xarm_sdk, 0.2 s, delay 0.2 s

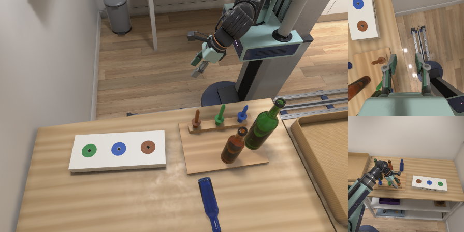R 412 365 262, 47 -14 -87, -18 -98 6, 46. Camera 571 931 854, -7 -52 -85, -99 15 -1
arm.set_servo_cartesian([411.9, 365.4, 261.9, 176.3, -28.8, -8.5])
arm.set_gripper_position(407)

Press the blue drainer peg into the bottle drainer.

arm.set_servo_cartesian([315.5, 424.7, 230.1, 177.7, -31.8, -3.1])
arm.set_gripper_position(402)
